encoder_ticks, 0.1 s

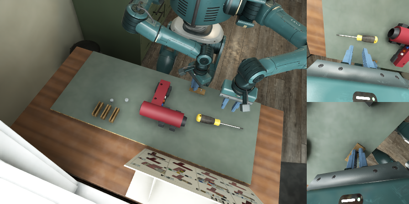R joints 95 -4 -107 95 -86 72 138, 341 95 34, 0 0 -100, -66 -75 0, 8. L joints 97 50 -90 98 -85 95 -130, 477 241 156, 0 0 -100, 2 -100 0, 28. Torso joints 345. Base. Camera 973 99 839, -51 -16 -85, -36 93 3
3134,2007,827,3132,1068,2869,3624,8,3157,2612,1020,3163,1084,3125,565,28,345,0,0,2048

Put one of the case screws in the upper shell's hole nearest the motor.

3143,2010,836,3136,1077,2876,3623,5,3157,2612,1020,3164,1084,3125,565,28,345,0,0,2048
